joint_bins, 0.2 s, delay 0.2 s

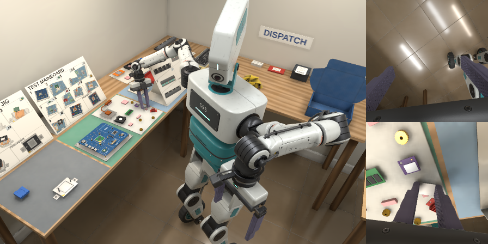R joints 86 118 -116 85 -69 74 -133, 120 -604 23, -1 33 -94, -100 -4 0, 29. L joints 1 134 7 91 135 -96 6, 362 447 415, 0 0 -100, 0 -100 0, 128. Torso joints 385. Base. Camera 767 748 1146, -44 -63 -64, -84 54 5

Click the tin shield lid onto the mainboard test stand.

122 129 144 145 122 130 139 2 127 128 128 128 128 128 128 255 128 128 128 128
